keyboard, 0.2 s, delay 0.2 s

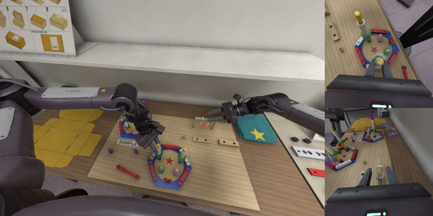R 276 484 390, -83 54 13, 16 0 99, 42. L -24 486 205, 33 91 -26, -63 0 -78, 18. Base. Camera 620, 0 73 69, 100 0 0

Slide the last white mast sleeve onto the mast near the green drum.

L> z12
